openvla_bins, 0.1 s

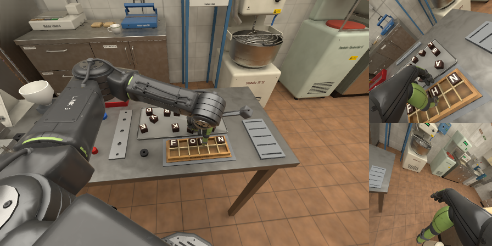R 533 45 145, 0 69 73, 45 -65 62, 96, tips 15 -12 123, 21 106 124, 4 106 125, -13 107 122, -28 104 102. L 66 51 555, 2 76 65, 7 65 -76, 37, tips 15 -21 125, 24 -72 126, 7 -73 126, -10 -40 66, -21 -39 60. Base. Head 27 47. Camera 485, 0 -69 -73

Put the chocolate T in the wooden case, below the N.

128 128 128 128 128 128 255 128 128 128 128 128 128 128 128 128 128 128 128 128 128 128 126 121 126 130 133 133 97 128 128 128 128 128 128 128 128 128 128 128 128 128 128 128 128 128 128 128 128
